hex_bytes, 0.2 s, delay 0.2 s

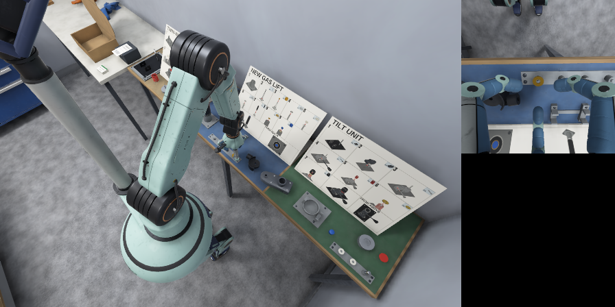R -23 878 506, 0 100 -1, -22 0 98, 52, tips 0 -34 134, 30 17 135, -29 17 135. Base. Camera 936, -4 87 49, 100 4 0

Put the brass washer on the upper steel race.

7F38048D0800800800B5C8008477EA7BF7D87E782F7EB7EA800800800
